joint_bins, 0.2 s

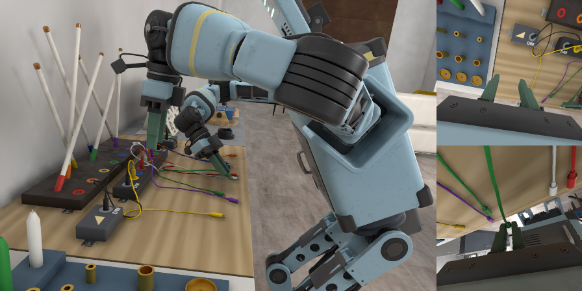R joints 116 21 -104 99 -46 70 -91, 337 8 64, -66 31 -69, -42 -91 -1, 12. L joints 152 64 -107 107 104 -95 42, 479 354 244, 9 1 -100, 0 -100 -1, 41. Torso joints 379. Base. Camera 325 975 421, 4 -96 -27, -99 -7 9

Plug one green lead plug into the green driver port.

150 130 132 139 119 136 139 0 128 128 128 128 128 128 128 95 128 128 128 128
